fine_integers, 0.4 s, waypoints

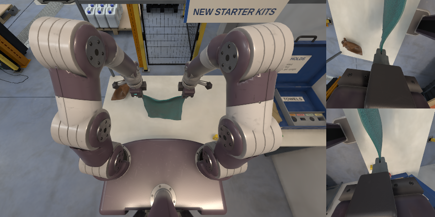R 400 -117 1235, 11 2 -99, 99 0 11, 2. L 404 123 1237, 13 -3 -99, -99 0 -13, 3. Base. Head 0 62. Camera 8 0 1829, 47 0 -88, 0 -100 0
39968,-11695,123529,21703,21762,1444,243,40360,12281,123661,-21700,21660,-1653,252,0,0,0,-14,10836

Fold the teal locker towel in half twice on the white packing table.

33872,-11940,122740,22040,22085,634,0,34254,12570,122816,-21676,21510,-1840,0,-6,46,0,-21,10837
